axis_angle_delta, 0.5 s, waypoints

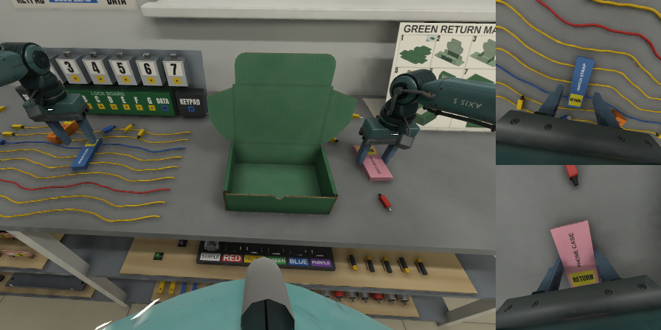R 569 -304 17, 2 -1 -100, -8 100 -1, 56. L 559 485 56, 0 0 -100, -13 99 0, 55. Base. Head 3 46. Camera 110 5 444, 70 4 -71, 6 -100 0

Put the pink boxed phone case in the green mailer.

right position: -5.1 1.0 5.2; rotation: 0.52 -0.59 0.62 0.8; gripper: 4.8
left position: 0.0 0.0 0.0; rotation: -0.70 -0.70 0.15 0.3
base: 0.0 0.0 0.0
